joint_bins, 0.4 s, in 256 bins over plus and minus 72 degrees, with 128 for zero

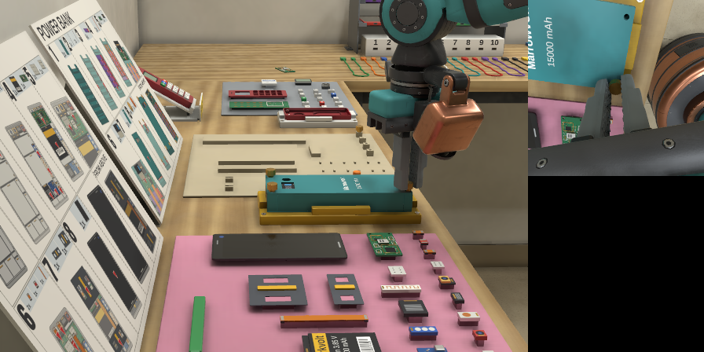R joints 20 -1 109 0 71 -144, 604 -194 879, 0 0 -100, -83 -56 0, 12. Camera 606 818 1208, 18 -93 -31, -98 -19 1

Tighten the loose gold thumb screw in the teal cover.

128 128 128 128 128 211 0
